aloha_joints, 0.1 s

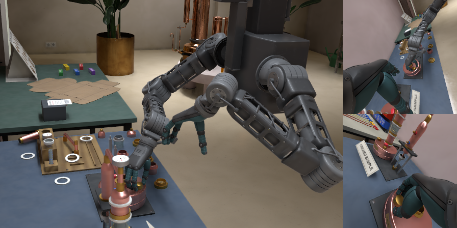R joints 49 20 -79 101 25 -66 48, 466 75 88, 0 -1 -100, 83 55 -1, 34, tips 15 22 124, 24 71 125, 6 72 125, -10 40 66. L joints 4 57 16 131 89 -91 -18, 390 299 332, 0 -1 -100, -58 82 -1, 96, tips 15 12 123, 21 -106 124, 4 -106 125, -13 -107 122. Torso joints 347. Base. Camera 839 1360 851, -33 -88 -35, -94 33 5
[0.074, 1.002, 0.285, 2.287, 1.549, -1.581, -0.308, 1.00, 0.015, 0.012, 0.123, 0.021, -0.106, 0.124, 0.004, -0.106, 0.125, -0.013, -0.107, 0.122, 0.850, 0.343, -1.379, 1.757, 0.430, -1.159, 0.836, 0.35, 0.015, 0.022, 0.124, 0.024, 0.071, 0.125, 0.006, 0.072, 0.125, -0.010, 0.040, 0.066, 0.347, 0.000, 0.000, 0.000]

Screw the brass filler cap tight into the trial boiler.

[0.078, 1.004, 0.283, 2.286, 1.550, -1.581, -0.307, 1.00, 0.015, 0.012, 0.123, 0.021, -0.106, 0.124, 0.004, -0.106, 0.125, -0.013, -0.107, 0.122, 0.964, 0.403, -1.439, 1.694, 0.820, -0.899, 0.318, 0.36, 0.014, 0.022, 0.124, 0.024, 0.071, 0.125, 0.006, 0.072, 0.125, -0.010, 0.040, 0.066, 0.347, 0.000, 0.000, 0.000]
